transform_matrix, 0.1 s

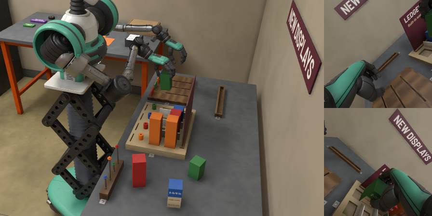R 380 182 1016, 32 -9 -94, 95 3 32, 46, tips 14 15 124, 20 77 125, 4 77 125, -13 77 121, -27 83 109. L 398 438 981, 24 -5 -97, -95 20 -24, 28, tips 15 -25 124, 21 -68 125, 4 -68 125, -12 -69 122, -28 -71 110. Base. Camera 638 -1261 1804, -15 82 -56, 97 22 5
right matrix: 0.001 0.946 0.325 0.380 0.996 0.029 -0.088 0.182 -0.093 0.323 -0.942 1.016; gripper: 0.046; thumb: 0.014 0.015 0.124; index: 0.020 0.077 0.125; middle: 0.004 0.077 0.125; ring: -0.013 0.077 0.121; little: -0.027 0.083 0.109
left matrix: -0.211 -0.948 0.239 0.398 -0.977 0.205 -0.051 0.438 0.000 -0.245 -0.970 0.981; gripper: 0.028; thumb: 0.015 -0.025 0.124; index: 0.021 -0.068 0.125; middle: 0.004 -0.068 0.125; ring: -0.012 -0.069 0.122; little: -0.028 -0.071 0.110
base: 0.000 0.000 0.000

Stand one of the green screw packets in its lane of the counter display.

right matrix: 0.001 0.947 0.322 0.377 0.996 0.029 -0.087 0.184 -0.092 0.320 -0.943 0.970; gripper: 0.032; thumb: 0.015 0.037 0.120; index: 0.021 0.065 0.123; middle: 0.004 0.070 0.123; ring: -0.012 0.075 0.121
left matrix: -0.211 -0.948 0.239 0.398 -0.977 0.205 -0.051 0.438 -0.001 -0.245 -0.970 0.981; thumb: 0.016 -0.025 0.124; middle: 0.004 -0.068 0.126
